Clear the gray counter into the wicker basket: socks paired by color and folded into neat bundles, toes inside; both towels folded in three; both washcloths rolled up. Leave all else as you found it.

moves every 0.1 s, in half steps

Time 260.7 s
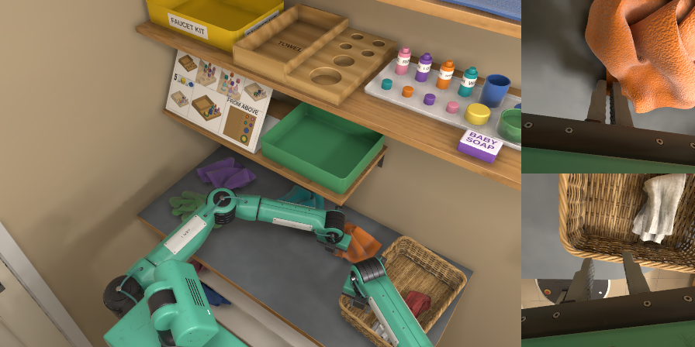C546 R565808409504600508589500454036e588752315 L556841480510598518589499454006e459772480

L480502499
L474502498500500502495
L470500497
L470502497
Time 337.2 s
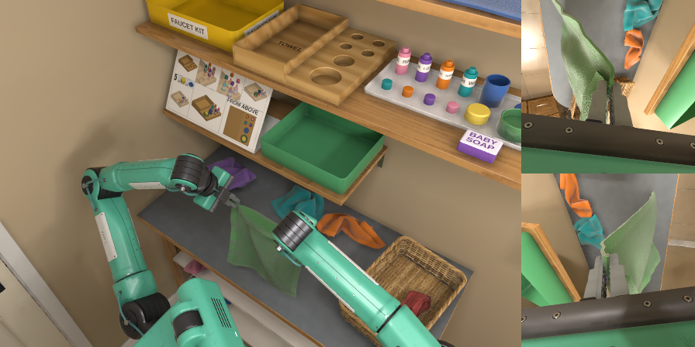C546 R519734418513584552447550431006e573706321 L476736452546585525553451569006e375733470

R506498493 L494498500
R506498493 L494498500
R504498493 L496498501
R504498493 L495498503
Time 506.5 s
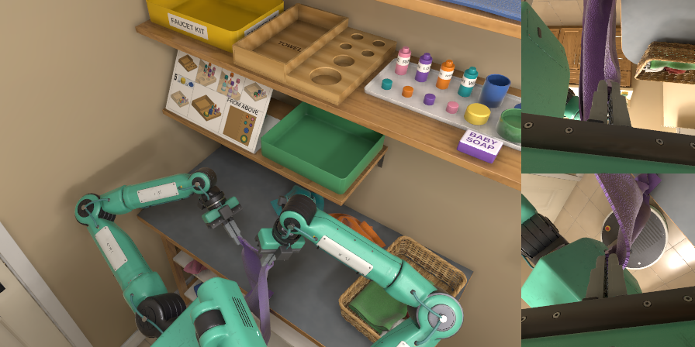C546 R495747409463593501590536526002e591732364 L477773443548568445578496563003e361762468

R518512486500528510500 L465434493517482515500
R515512489502530509500 L467434492515482514500e498462485
R510514492501530511500 L474440489515484514500
R507516496499528512500 L481446487515484516500
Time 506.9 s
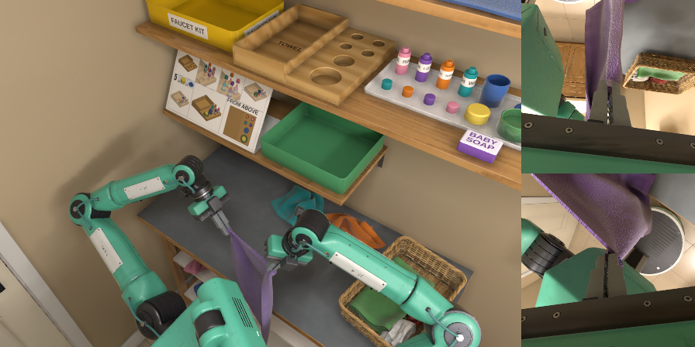C546 R499750407456589512590544504002e598733354 L469757442546580462568495573003e360755465

R504518499499528512500 L485450486511484515500
R502520500499528514500 L489454485506484516500
R500522502498526516500 L492454482506484516500
R500524502498526516500e519512474 L495456478506484516500e531456500
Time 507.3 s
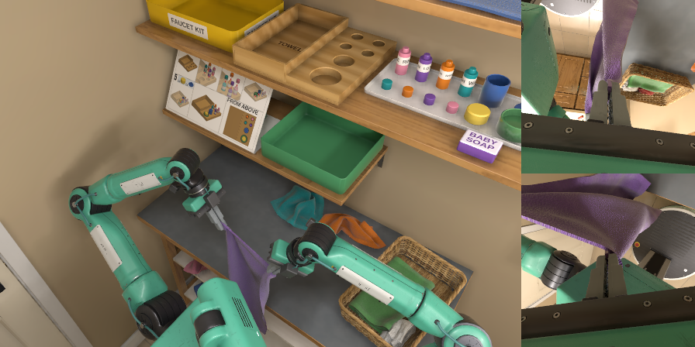C546 R499754407450584520584552488002e602736349 L466748440540587472561498580003e364745464

R500526502498528516500e517510471 L500456475506484516500e535454500
R500526502498526516500e515510473 L504458474506484516500
R500530502496526516500 L507460473506484516500
R499532504497526514500 L509460471506484516500e539448491
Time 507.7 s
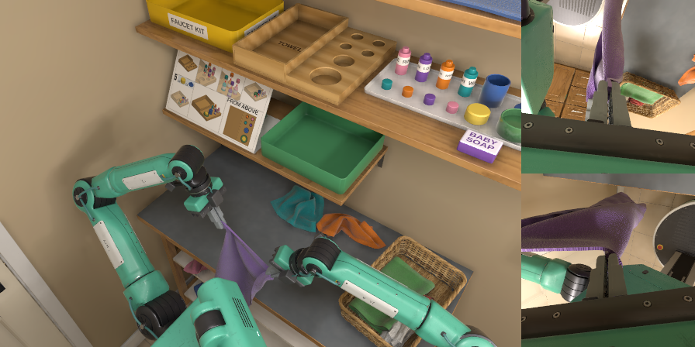C546 R498760409444576531570564470002e605738343 L467739434531593482549500587003e372733462

R499532504497524512500 L509464471505486514500e544458499
R499530504497522512500 L511470474503488511500
R497526503496518507500 L510474478502490509500
R498522501495514505500 L509478482502492507500
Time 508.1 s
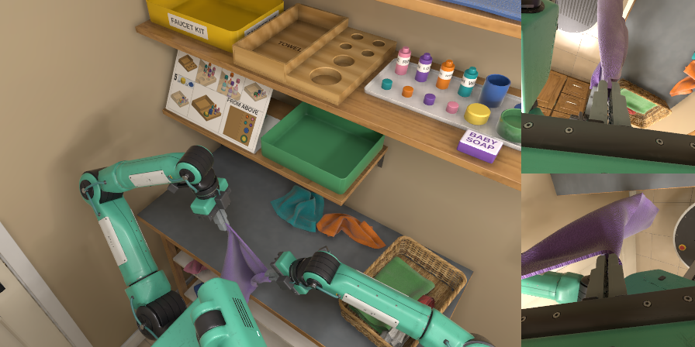C546 R497765411441571540558571459002e607738340 L470734428523597488540502592003e380724460

R500516500496508501500 L503482488
L499488496500498500500
hold
hold
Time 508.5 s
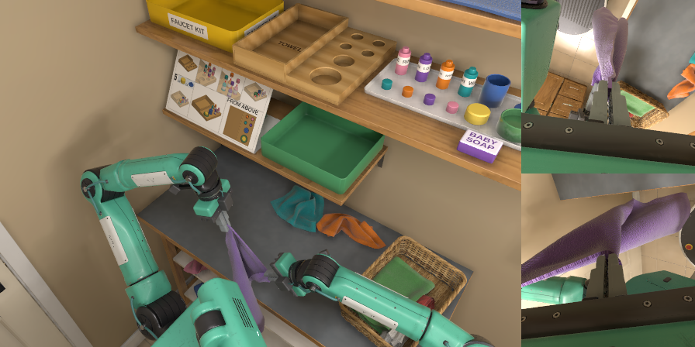C546 R496766412441569542555572457002e607738339 L471733427521597490538501593003e382722459

hold
hold
hold
hold
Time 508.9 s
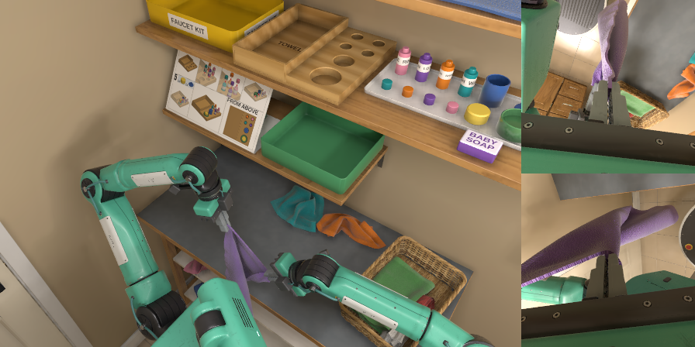C546 R496766412441569542555572457002e607738339 L471733427521597490538501593003e382722459

hold
hold
hold
hold
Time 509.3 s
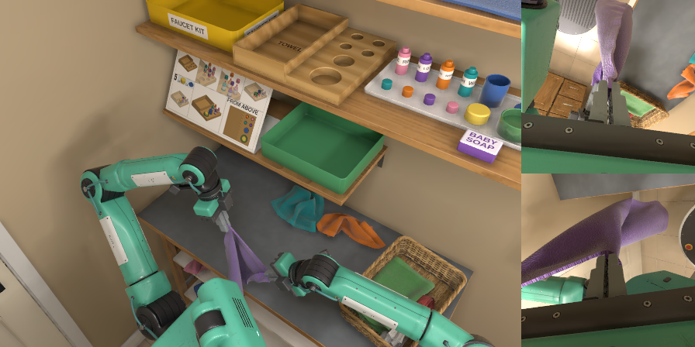C546 R496766412441569542555572457002e607738339 L471733427521597490538501593003e382722459

hold
hold
hold
hold
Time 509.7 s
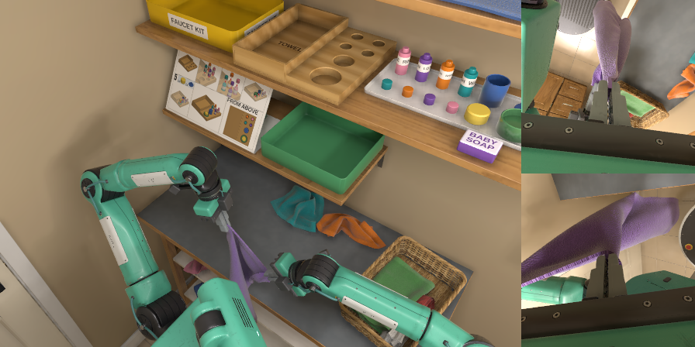C546 R496766412441569542555572457002e607738339 L471733427521597490538501593003e382722459

hold
hold
hold
hold
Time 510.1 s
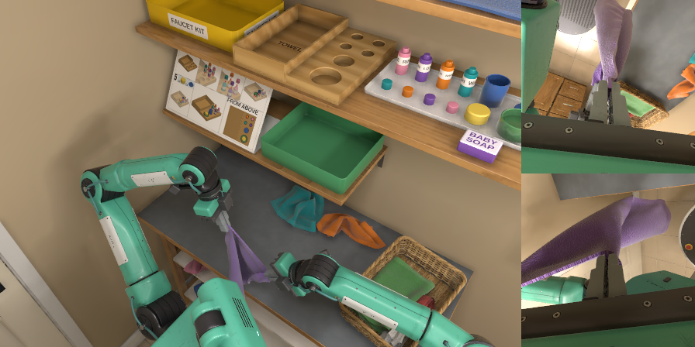C546 R496766412441569542555572457002e607738339 L471733427521597490538501593003e382722459

hold
hold
hold
hold
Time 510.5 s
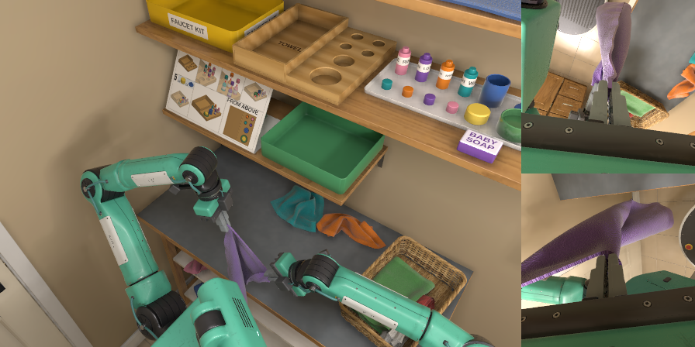C546 R496766412441569542555572457002e607738339 L471733427521597490538501593003e382722459

hold
hold
hold
hold
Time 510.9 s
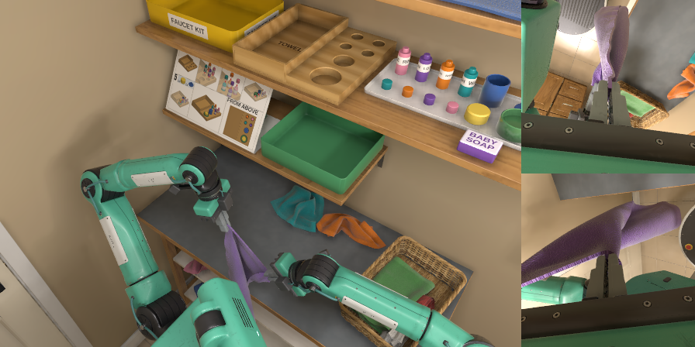C546 R496766412441569542555572457002e607738339 L471733427521597490538501593003e382722459

hold
hold
R496500499
R491490504
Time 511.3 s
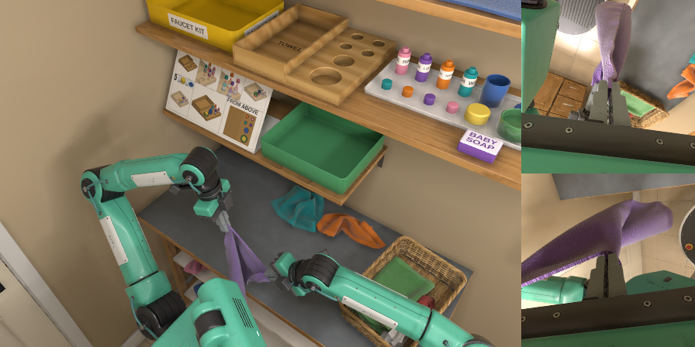C546 R496766412441569542555572457002e606738340 L471733427521597490538501593003e382722459

R487482509
R485478511499500498511
R487480509
R493486504
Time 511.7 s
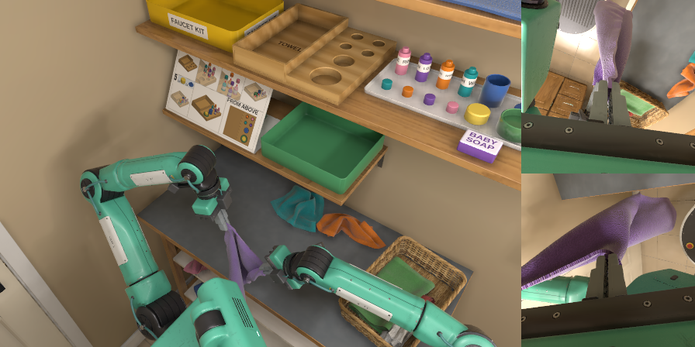C546 R493761414442571541556571456002e603735343 L471732427522597490538501593003e381722459

R500488498
R506488491
R516482485
R526478480
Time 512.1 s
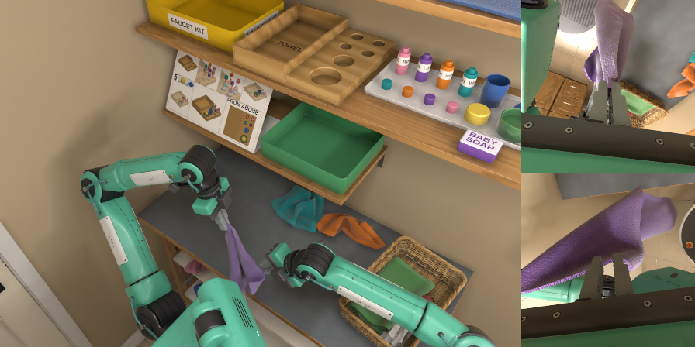C546 R495759413442571541556571456013e604735342 L471732427522597489538502593003e381722459

R534478471e517510459
R537478468
R524486479
hold
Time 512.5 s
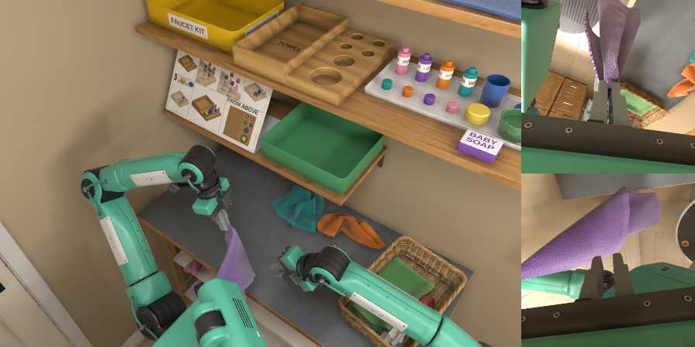C546 R502755408442571541556571456013e607737334 L471732427522597489538502592003e381722459

hold
R498498500
hold
hold
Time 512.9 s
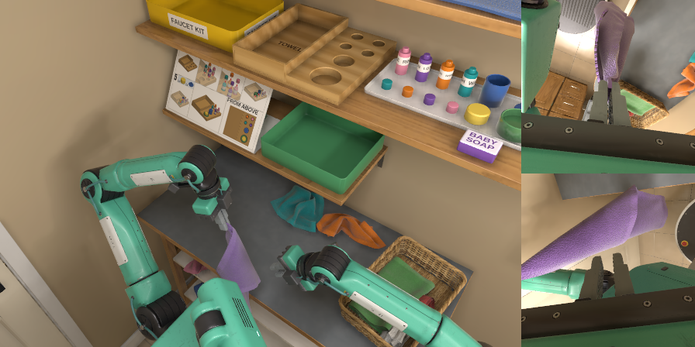C546 R502755408442571541556570456013e607737334 L471732427522597489538502592003e381722459

hold
hold
hold
hold
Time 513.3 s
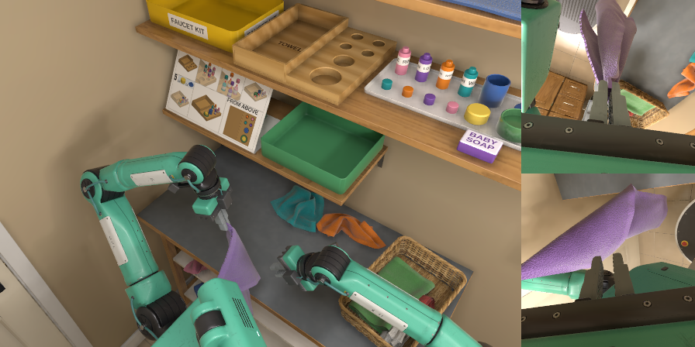C546 R502755408442571541556571456013e607737334 L471732427522597489538502592003e381722459

hold
hold
hold
hold
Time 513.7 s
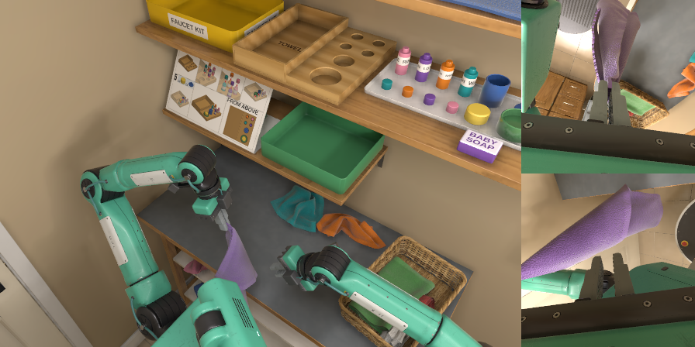C546 R502755408442571541556571456013e607737334 L471732427522597489538502592003e381722459

hold
hold
hold
hold
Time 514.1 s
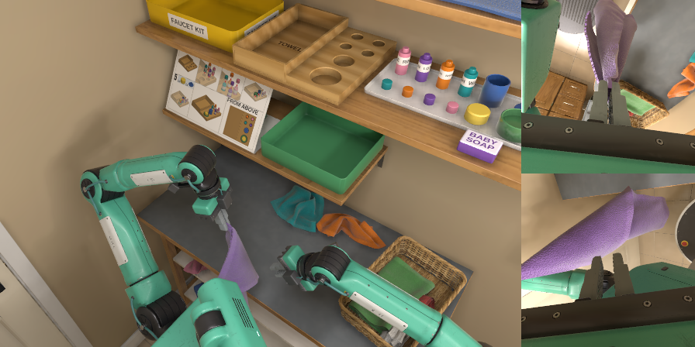C546 R502755408442571541556571456013e607737334 L471732427522597489538502592003e381722459

hold
hold
hold
hold
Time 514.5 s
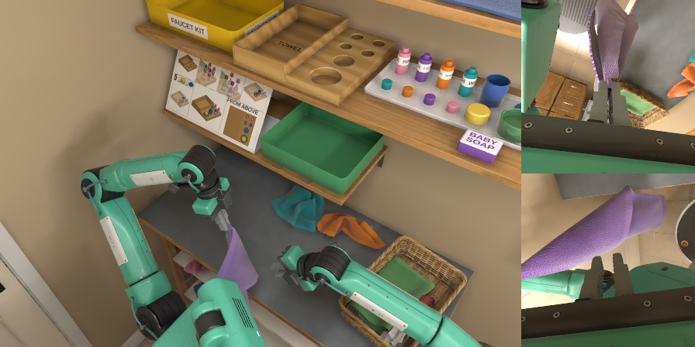C546 R502755408442571541556571456013e607737334 L471732427522597489538502592003e381722459

hold
hold
hold
hold
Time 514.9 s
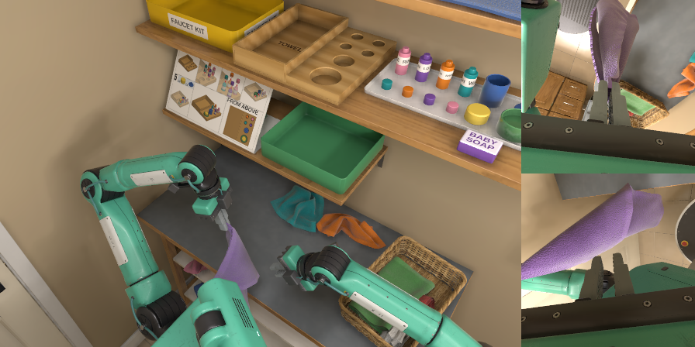C546 R502755408442571541556571456013e607737334 L471732427522597489538502592003e381722459

hold
hold
hold
hold
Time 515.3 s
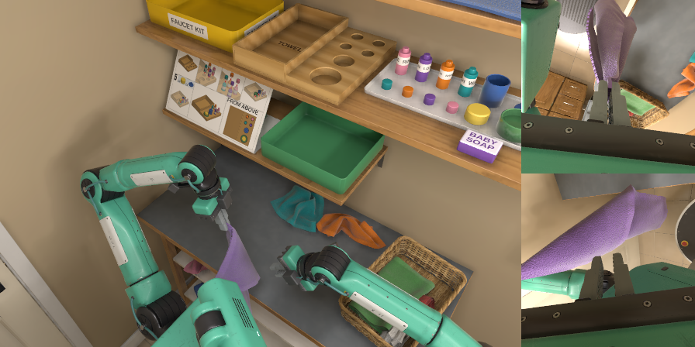C546 R502755408442571541556571456013e607737334 L471732427522597489538502592003e381722459

hold
hold
hold
hold
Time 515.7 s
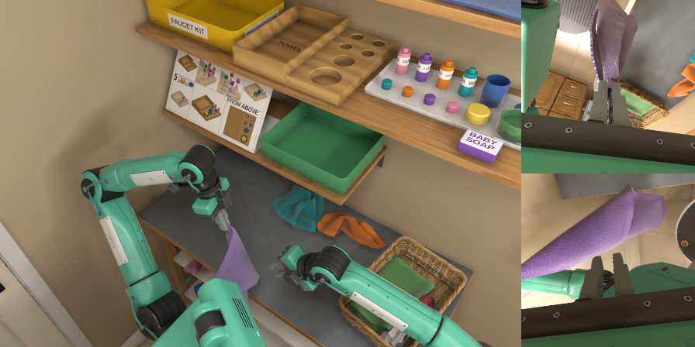C546 R502755408442571541556571456013e607737334 L471732427522597489538502592003e381722459

hold
hold
hold
hold
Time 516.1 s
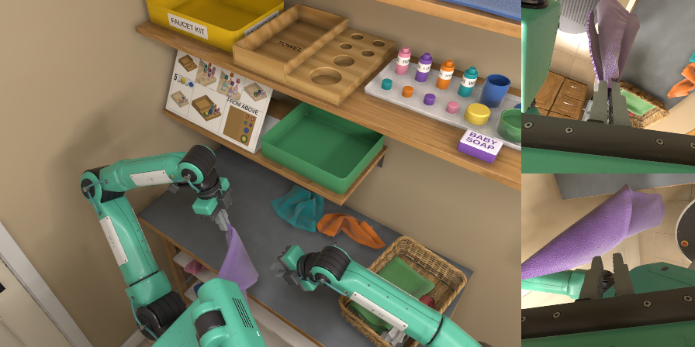C546 R502755408442571541556571456013e607737334 L471732427522597489538502592003e381722459

hold
hold
hold
hold
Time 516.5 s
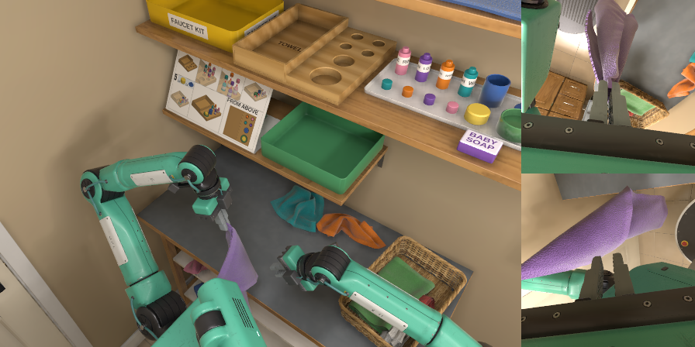C546 R502755408442571541556571456013e607737334 L471732427522597489538502592003e381722459

hold
hold
hold
hold
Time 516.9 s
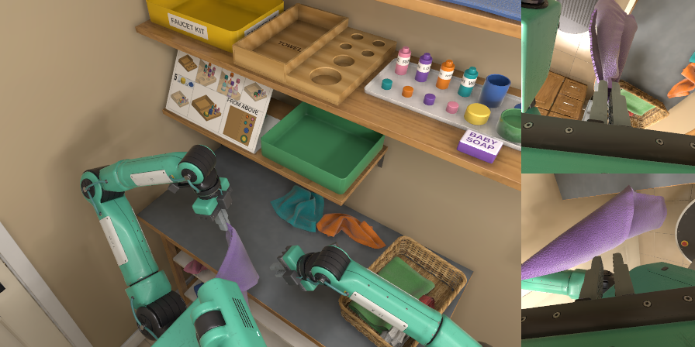C546 R502755408442571541556571456013e607737334 L471732427522597489538502592003e381722459

hold
hold
hold
hold
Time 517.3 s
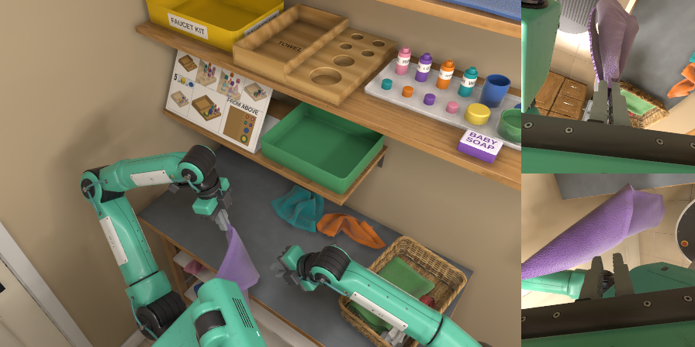C546 R502755408442571541556571456013e607737334 L471732427522597489538502592003e381722459

hold
hold
hold
hold
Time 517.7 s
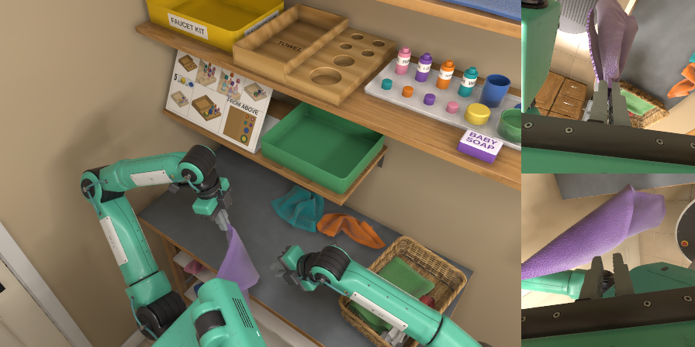C546 R502755408442571541556571456013e607737334 L471732427522597489538502592003e381722459

hold
hold
hold
hold
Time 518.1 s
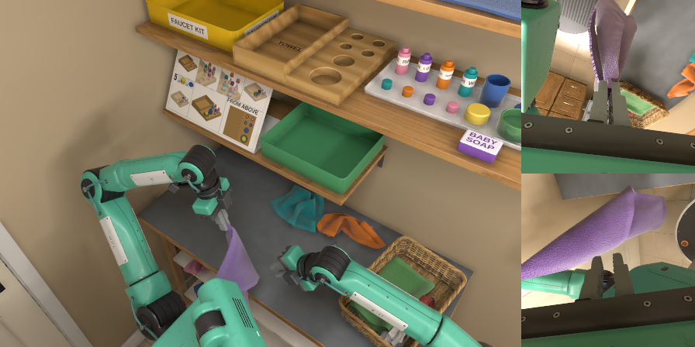C546 R502755408442571541556571456013e607737334 L471732427522597489538502592003e381722459

hold
hold
R502500500500504502500 L499496498500494500500
R505500503497508503503 L498494500498488500500
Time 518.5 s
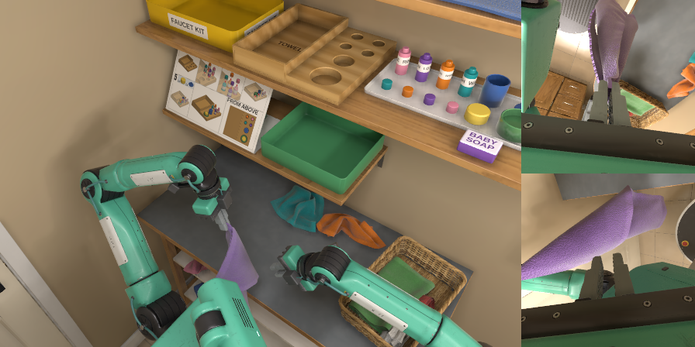C546 R502755409442571541555571455013e607737334 L471731427522597490536502593003e381722459

R507500506495512503500 L498494500498484501500
R508500510495514505500 L498494500500480502500
R507500512494514507500 L498494500500476500500e500498498
R509502513492516506500 L498492501498474500500e505502505
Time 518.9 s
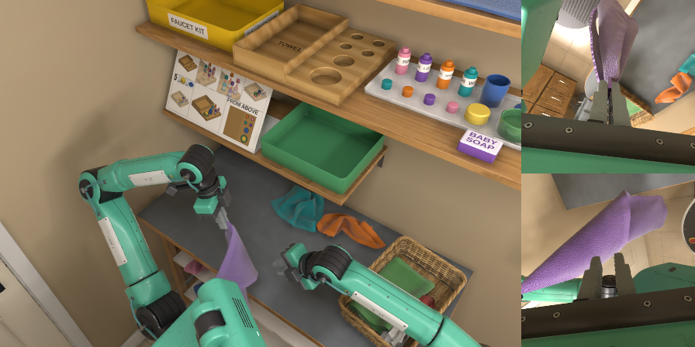C546 R504755411444570544547571447016e607736333 L470730428523597492522503597003e381722458

R511502513492518506500 L497492503498472501500e503500503
R511502515492520508504 L495492503498470501500
R509502513492520508500 L496492501498468501500
R509502513492520508505 L496490501500468502500
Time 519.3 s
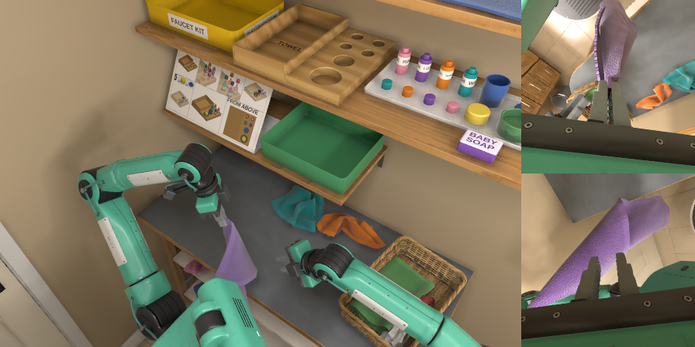C546 R506756415446570547535569437020e606735331 L470729429523597495500505600003e380721458

R509500515492520508500 L497492503500468502500e501494496
R507502514490520508500 L497492503498468501500e500498498
R505502512490520508500 L495492505498468501500e504500501
R506502510492520508503 L495492505500468502500e507502506
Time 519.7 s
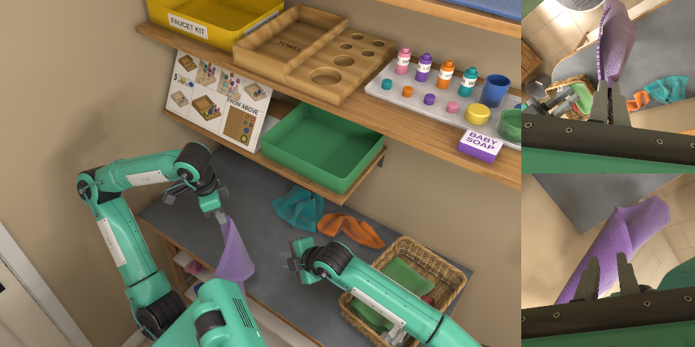C546 R508756418449570550520566427022e605732331 L469728430522597499475506597003e380720457

R506502510492520508500 L495492503498470501500
R504504509492520508500 L497492503498470501500
R502502509492518506500e489480495 L495490505500468502500
R502504507492520506503 L495490505500468500500
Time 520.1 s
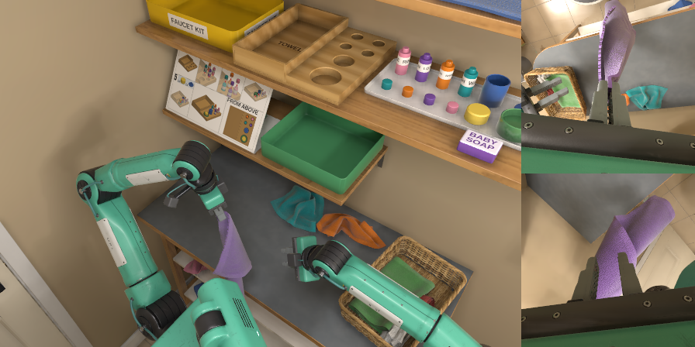C546 R509757421452570552506562422025e603729330 L468726432521598502456507589003e380719455

R501502504492520508500 L495492505498470500500
R500504506490520508500 L495492505498468501500
R499502506490520508500 L496492507498468501500e505494497
R497504503492520508500 L496492507498468501500
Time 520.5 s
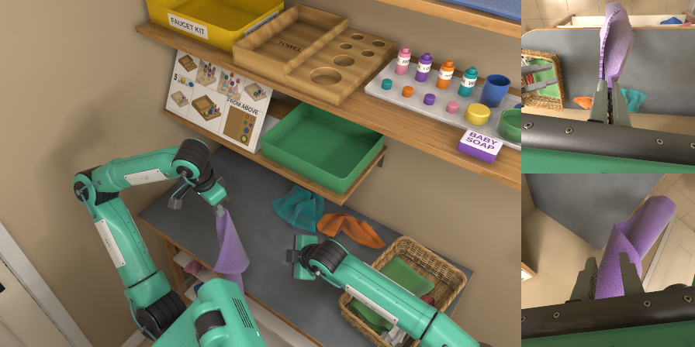C546 R509758423456572554489555418028e600725329 L467725434519598506433508574003e380717454

R498502501493520513500 L495492505498470501500
R496502501494522517503 L495490505500470500500e504496499
R496502501496524517500 L496490507500470500500e508502508
R493502504495524519500 L497492512498470500500
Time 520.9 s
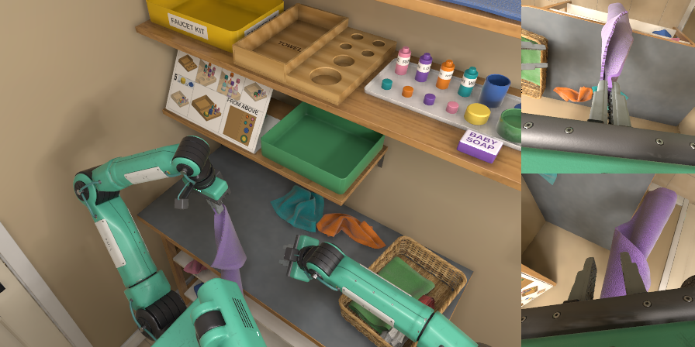C546 R508759424458570558469549419031e598721327 L466723436517598509418509557003e381717454

R493502504495524519500 L499492514498470500500
R493502504495524519500 L499490514498470500500
R491502504495524519500 L499490512498472500500
R491502504495524519500 L499492514500472498500
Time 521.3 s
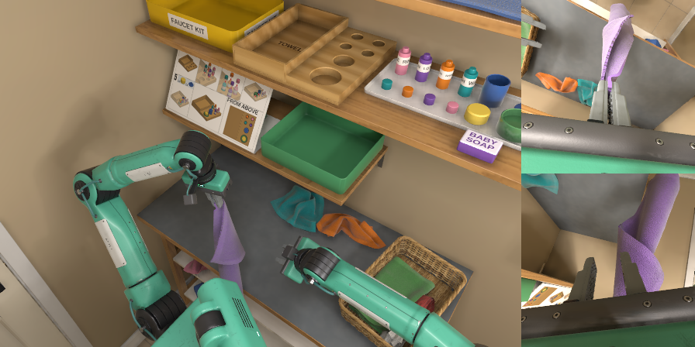C546 R507760425458566562450540423031e595717325 L466722439515598511409510539003e381716453

R489502503495524519500e470466488 L500492516500470498500
R489502503496524517500 L500490516498470500500
R489502503495524519500 L500490516498470500500
R489504503495524519500 L500492518500472500500
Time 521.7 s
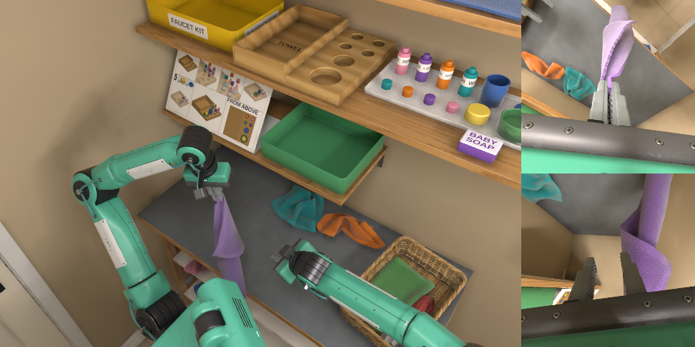C546 R504761427461562568429527435031e588709323 L466720444513598513402511515003e381714451

R489504503496524517500 L501492519498472500500
R487502501496520516503 L500492516499474498500
R487502501496518516500e468476496 L500492515500478498500
R490502500497516514500e479486503 L501492513500480500500
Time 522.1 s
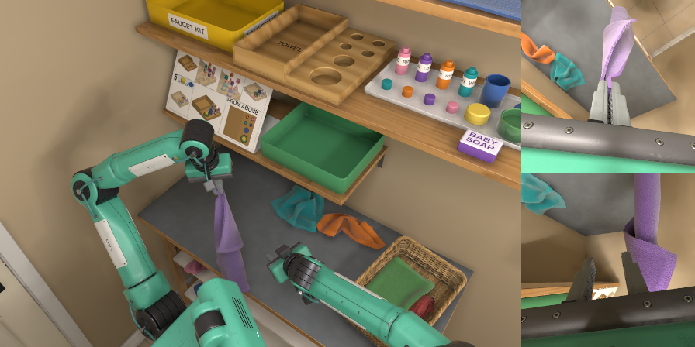C546 R501762428464560572417515446034e579702321 L466718448511598515401512496003e382713450

R492502498498514510500e486492505 L501494511500482500500
R494502499498512508500e490494506 L502496507500486500500
R496500499499506506500 L500496502
R499498498 L499496498500498500500
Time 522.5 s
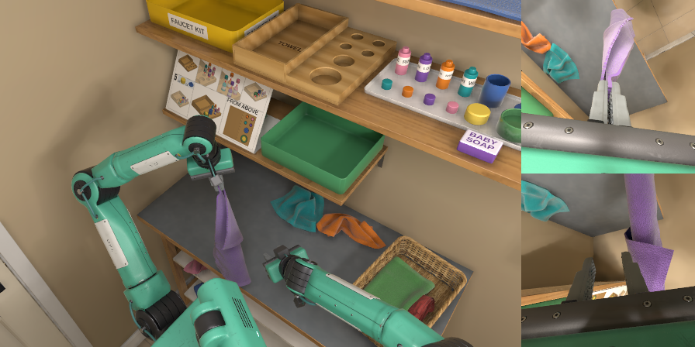C546 R500763428467559573412509453034e576701321 L466718450509598515402512486003e382712450

hold
hold
hold
hold
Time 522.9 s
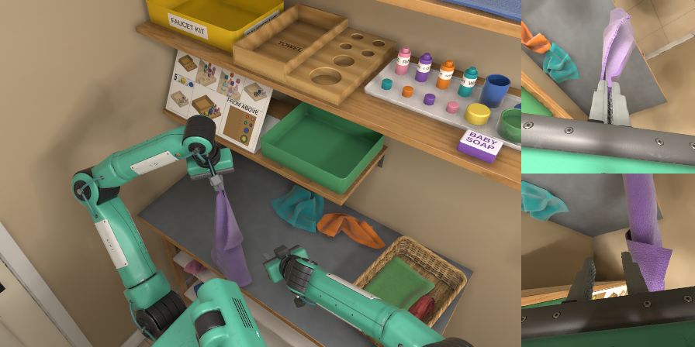C546 R500762428466559573412508453034e577701321 L466718450509598515402512486003e382712449

hold
hold
hold
hold
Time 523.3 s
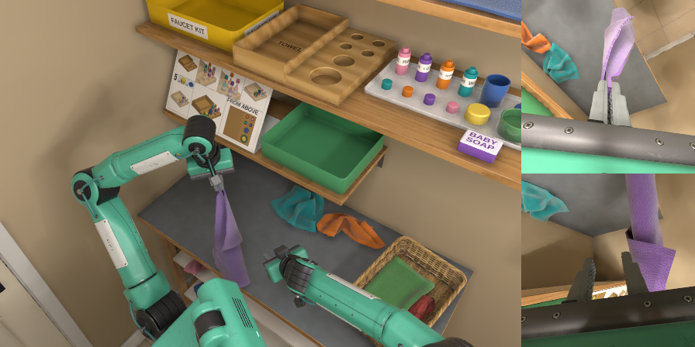C546 R500762428466559573412508453034e577701321 L466718450509598515402512486003e382712449

hold
hold
hold
hold
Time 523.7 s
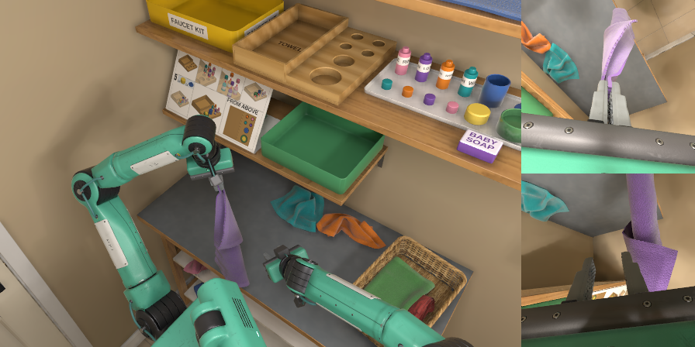C546 R500762428466559573412508453034e577701321 L466718450509598515402512486003e382712449

hold
hold
hold
hold
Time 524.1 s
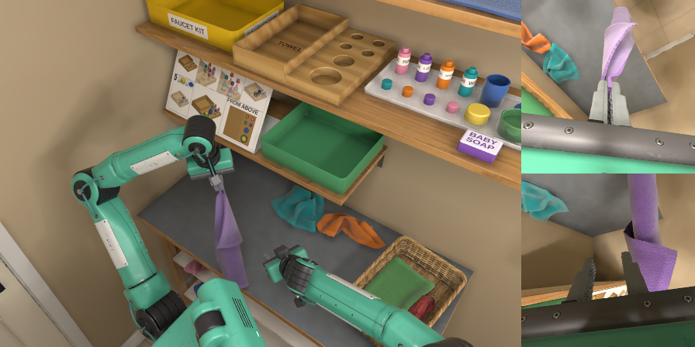C546 R500762428466559573412508453034e577701321 L466718450509598515402512486003e382712450

hold
hold
hold
hold
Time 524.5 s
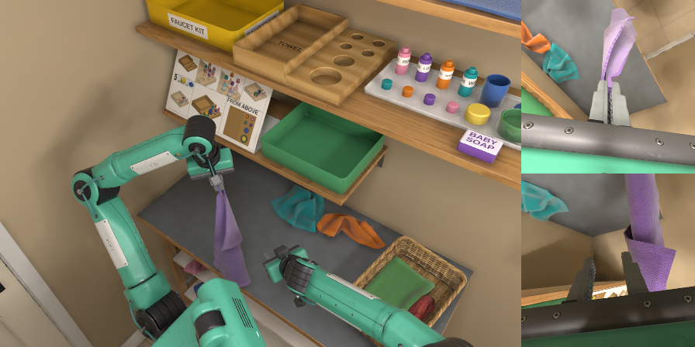C546 R500762428466559573412508453034e577701321 L466718450509598515402512486003e382712450

hold
hold
hold
hold
